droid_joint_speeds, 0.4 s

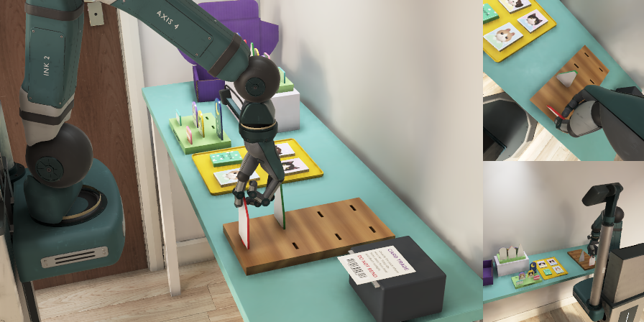R joints 21 3 127 50 -22, 354 -114 106, -60 -1 -80, 80 1 -60, 0, tips 20 48 121, 18 61 108, 6 44 74. Torso joints 478. Base. Camera 85 -1108 714, 24 86 -45, 96 -28 -4

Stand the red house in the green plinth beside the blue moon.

[-0.14, -0.26, -0.22, 0.46, -0.10, 1.00, 0.000, 0.000, 0.000, 0.000, 0.000, 0.000, 0.000, 0.000, 0.000, 0.000, 0.000, 0.000, 0.000]
